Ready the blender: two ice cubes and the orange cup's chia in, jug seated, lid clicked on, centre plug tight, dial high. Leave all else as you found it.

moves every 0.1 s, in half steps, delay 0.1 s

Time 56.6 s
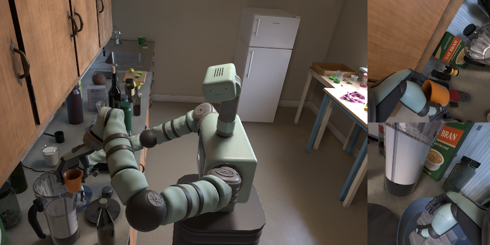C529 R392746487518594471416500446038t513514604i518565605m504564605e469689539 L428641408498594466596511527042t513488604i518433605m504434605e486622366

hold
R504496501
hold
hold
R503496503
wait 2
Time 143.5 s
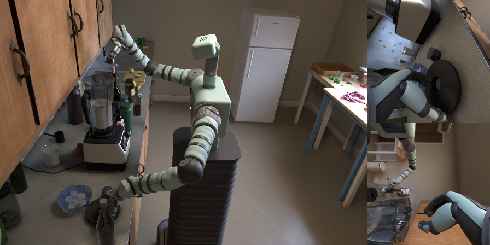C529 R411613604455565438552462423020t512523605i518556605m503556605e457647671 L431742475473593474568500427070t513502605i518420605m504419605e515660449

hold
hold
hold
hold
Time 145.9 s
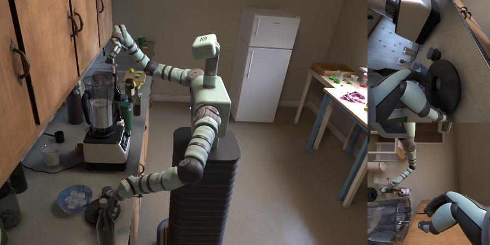C529 R411613604455565438552462423020t512523605i518556605m503556605e457647671 L431742475473593474568500427070t513502605i518420605m504419605e515660449

hold
hold
hold
hold
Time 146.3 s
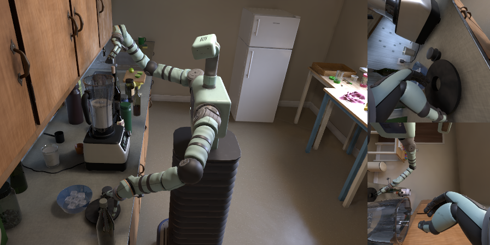C529 R411613604455565438552462423020t512523605i518556605m503556605e457647671 L431742475473593474568500427070t513502605i518420605m504419605e515660449

hold
hold
hold
hold
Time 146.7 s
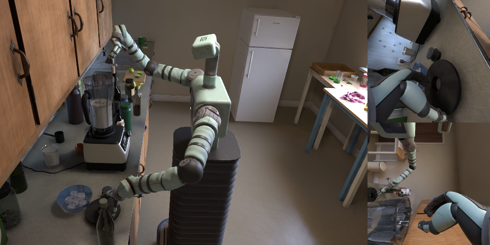C529 R411613604455565438552462423020t512523605i518556605m503556605e457647671 L431742475473593474568500427070t513502605i518420605m504419605e515660449

hold
hold
hold
hold
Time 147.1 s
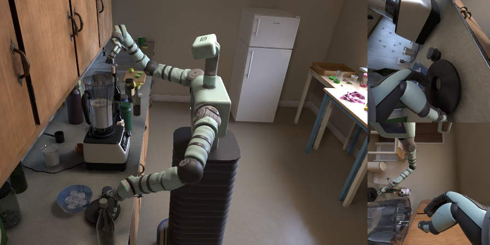C529 R411613604455565438552462423020t512523605i518556605m503556605e457647671 L431742475473593474568500427070t513502605i518420605m504419605e515660449

hold
hold
hold
hold
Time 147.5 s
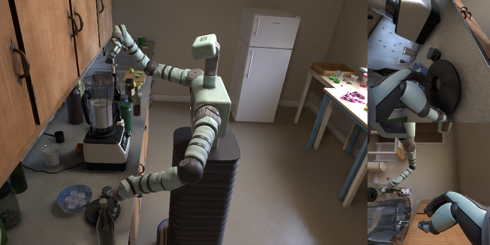C529 R411613604455565438552462423020t512523605i518556605m503556605e457647671 L431742475473593474568500427070t513502605i518420605m504419605e515660449

hold
hold
hold
hold
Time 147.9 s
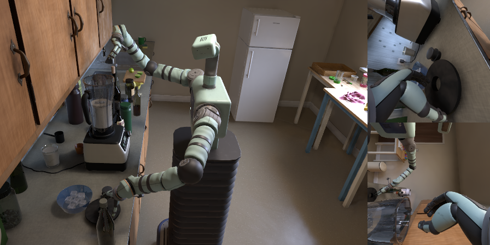C529 R411613604455565438552462423020t512523605i518556605m503556605e457647671 L431742475473593474568500427070t513502605i518420605m504419605e515660449

hold
hold
hold
hold
